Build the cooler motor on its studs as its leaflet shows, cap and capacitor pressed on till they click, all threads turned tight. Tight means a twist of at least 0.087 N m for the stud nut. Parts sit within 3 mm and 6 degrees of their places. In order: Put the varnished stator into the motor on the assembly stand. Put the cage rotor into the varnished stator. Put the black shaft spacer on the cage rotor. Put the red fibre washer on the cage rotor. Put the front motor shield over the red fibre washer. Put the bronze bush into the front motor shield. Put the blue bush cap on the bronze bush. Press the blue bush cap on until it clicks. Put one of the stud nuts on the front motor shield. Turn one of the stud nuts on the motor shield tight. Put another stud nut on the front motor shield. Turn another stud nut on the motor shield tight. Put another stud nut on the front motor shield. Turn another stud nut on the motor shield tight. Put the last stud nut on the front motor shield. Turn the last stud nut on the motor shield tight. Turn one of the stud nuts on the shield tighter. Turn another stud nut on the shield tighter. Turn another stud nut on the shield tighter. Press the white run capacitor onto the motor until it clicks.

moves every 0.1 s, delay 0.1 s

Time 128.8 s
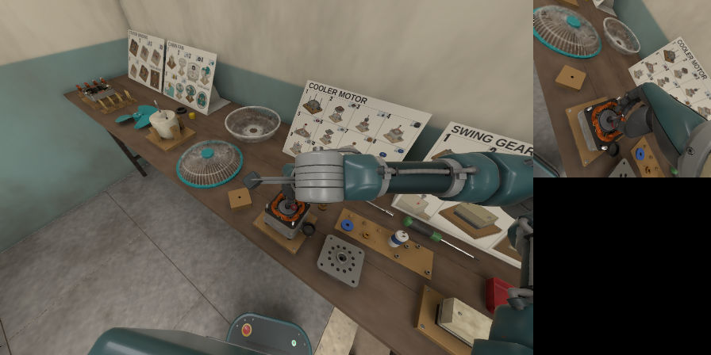C550 R517598318500600500498500600011t515533624i524559625m506560625r490540566l478539560e599546283

Rt500503500i500495500m500495500
Rt500503500i500495500m500495500
Rt500503501i500495500m500500499
Rt500504500m500501499
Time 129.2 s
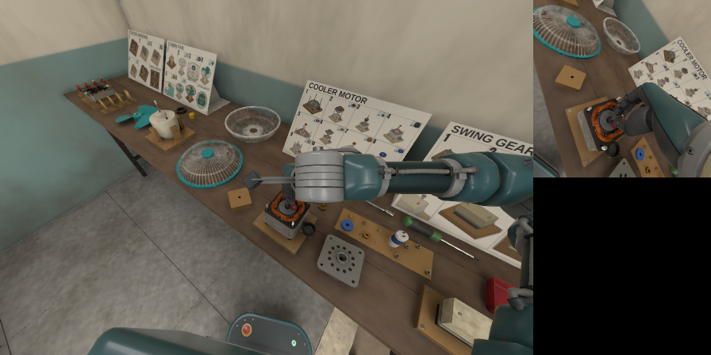C550 R517598318500600500498500600003t515536624i524554626m506556626r490540566l478539560e599546283

Rt500505500
Rt500502499i500498499m500499500
Rt500504498i499497499m500496499r500500499l501500499
Rr500500497l501500497
Rt500504499
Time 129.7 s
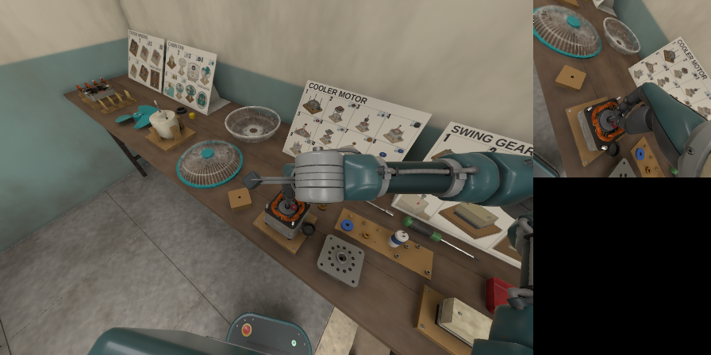C550 R517598318500600500498500600000t516539624i523550625m506556625r490540565l479539559e599546283

Rt500505499r500500497l500500497
Ri500498499r500501498
Rt500506498r500501498l500501498
Rm500496498r500501498
Ri499498499r500501498l500501498
Rr500501498
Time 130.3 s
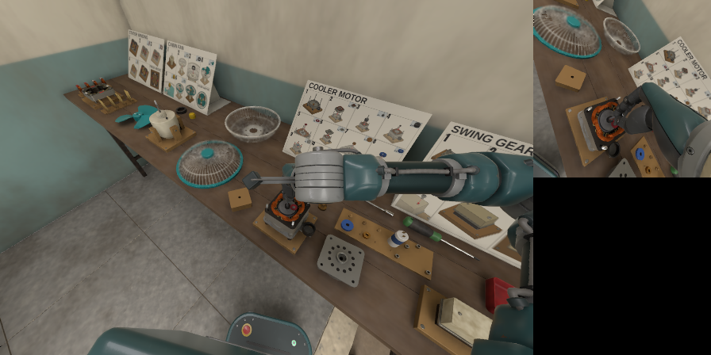C550 R517598318500600500498500600000t515540624i523548625m507556625r490541561l479540555e599546283

Rr500501498l500501498
Rt500506498
R499499499r499501499
R499498499r499500499
R499496499
R499494500m499495498r500500499l500500499
